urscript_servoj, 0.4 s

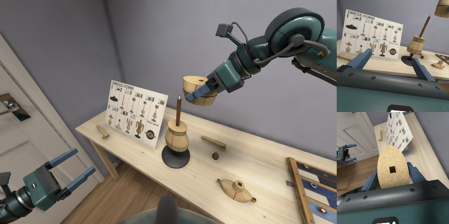R joints 100 53 -70 120 -81 68 16, 435 -89 392, 38 57 -72, 83 -56 -1, 72. L joints -43 21 34 131 -65 45 -75, 333 291 187, 82 -57 -4, -57 -82 0, 110. Torso joints 395. Base. Camera 116 -1 557, 80 0 -60, -1 -100 0
servoj([1.7425, 0.9260, -1.2240, 2.0862, -1.4189, 1.1936, 0.2730]) # right
rq_move(87) # right
servoj([-0.7432, 0.3687, 0.5966, 2.2930, -1.1300, 0.7896, -1.3173]) # left
rq_move(0) # left
set_torso([0.395])
set_base([0.000, 0.000, 0.0000])

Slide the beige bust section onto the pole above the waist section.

servoj([1.7422, 0.7183, -1.2691, 1.9179, -1.5103, 1.1768, 0.3034]) # right
rq_move(95) # right
servoj([-0.7437, 0.3673, 0.5960, 2.2925, -1.1297, 0.7908, -1.3194]) # left
